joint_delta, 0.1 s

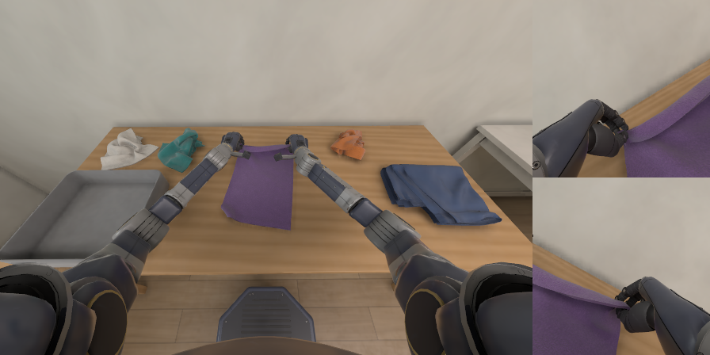R joints 24 48 -69 60 -14 -29 73, 731 -110 858, 54 14 -83, 84 -5 54, 0, tips 16 51 120, 27 57 126, 4 54 125, -13 50 122, -28 52 110. L joints 23 49 -63 54 4 -19 50, 747 119 855, 51 -19 -84, -85 5 -52, 0, tips 17 -47 121, 22 -61 127, 4 -57 126, -13 -49 122, -28 -51 109. Torso joints 571. Base. Head 0 52. Camera 110 0 1425, 62 0 -79, 0 -100 0

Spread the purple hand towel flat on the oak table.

R487455541495376513563500t504522486i492480491m501491495l500501500 L482478541463443565512500t503474484i498527489m501512494 B500500500 E501500
